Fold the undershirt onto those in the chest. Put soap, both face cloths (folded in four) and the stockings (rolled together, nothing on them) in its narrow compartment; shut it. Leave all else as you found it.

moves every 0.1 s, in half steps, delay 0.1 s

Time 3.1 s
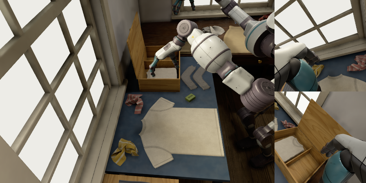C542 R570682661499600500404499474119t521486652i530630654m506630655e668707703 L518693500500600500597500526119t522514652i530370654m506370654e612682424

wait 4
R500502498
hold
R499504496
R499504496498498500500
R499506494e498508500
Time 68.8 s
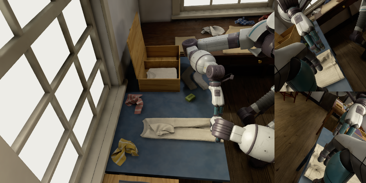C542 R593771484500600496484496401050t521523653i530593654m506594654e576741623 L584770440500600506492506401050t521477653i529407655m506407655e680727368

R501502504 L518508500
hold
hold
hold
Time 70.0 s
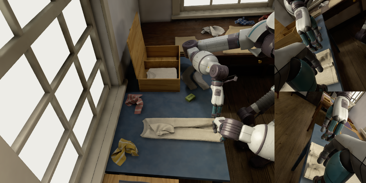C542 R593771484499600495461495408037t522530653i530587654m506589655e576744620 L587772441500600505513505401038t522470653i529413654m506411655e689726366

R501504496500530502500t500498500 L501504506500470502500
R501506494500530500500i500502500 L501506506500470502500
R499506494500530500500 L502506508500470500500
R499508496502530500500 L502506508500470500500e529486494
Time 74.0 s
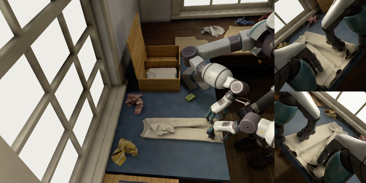C542 R592786480493600498403493478039t521528653i530588654m506588654e569738589 L589787449494600503588507454040t521472653i529412654m506411655e705726364

R496504501t500503500i500497500m500497500 L496504499t500496500i500502501m500504500
R494504501t500504500i500496500m500495500 L494504499t500495500i500503501m500505500
R494504499i500496500 L494504501t500495500i500504500m500505500
R494504499t500503500i500496500m500495500 L494504501t500495500i500507500m500505500
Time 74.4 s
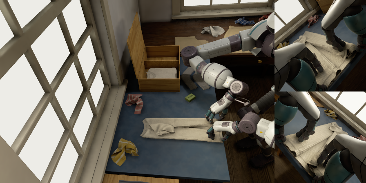C542 R592786480493600498403493478034t521531653i530586654m506585654e569738589 L589787449494600503588507454034t521469653i529414655m506415655e705726364

R494506499t500503500i500496500m500495500 L492504502t501495500i500507500m500505500
R494506501i500496500 L492504500m500505500
R494506501t500503500i500496500m500495500 L492504500t501495500i500506500m500505500
R494506501t500504500i500496500m500495500 L494504499t500495500i500507500m500505500
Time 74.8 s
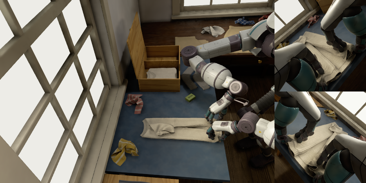C542 R590786480493600498403493478025t522534653i530580654m506579654e569738590 L587787449494600503588507454022t521464653i529421655m506421655e703727364

R492506502i500496500 L494504499t500495500i500507500m500505500
R492506502t500504500i500496500m500495500 L492504500t500495500i500507500m500506500
R494506501t500504500i500497500m500495500 L492504502t500495500i500508499m500506500
R494506499i500497500m500496500 L492504502t500495500i500508499m500506500
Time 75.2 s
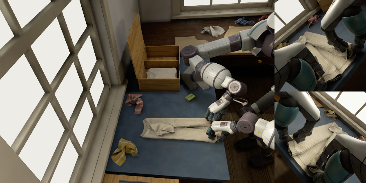C542 R589786480493600498403493478016t522538653i530576654m506574654e569738591 L586787449494600503588507454010t521459654i529429655m506427655e702727364

R492506500t499504500i500497500m500495500 L494504501t500494499i500508499m500506499
Rt499504500i500497501m500495500 L494504499t500493499i500507499m500506499
R496506501t500504500i500498501m500496500 L496504499i500507499m500506499
Rt500505500i500497501m500495500 Lt500498499i500505499m500505500
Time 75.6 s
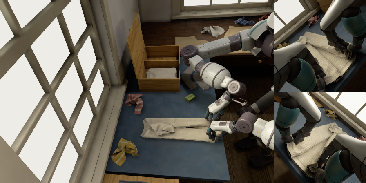C542 R588786480493600498403493478009t521541653i530572654m506570655e569738591 L585787450494600503588507454003t522457654i530434655m506433655e701727364

Rt500505500i500495500m500495500 Li500502499m500505500
R498508502t500506500i500494500m500495500 Lt500496499i500504499m500501500
Rt500507499i500493499m500494499 Lt501485496i500509497m500503498
Rt500504499i499498499m500498499 Lt502475492i499514494m500505496
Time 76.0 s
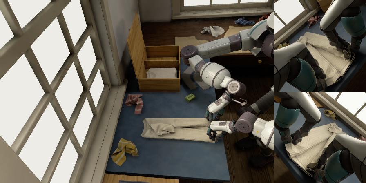C542 R588786480493600498403493478003t522543654i530568655m506566656e569737591 L585787450494600503588507454001t522458654i530437655m506435655e701727364

Rt501513496i499492497m500495497 Lt503469489i499520492m500508495
Rt502523492i499486494m501491496
Rt503530489i499481493m501489495
hold
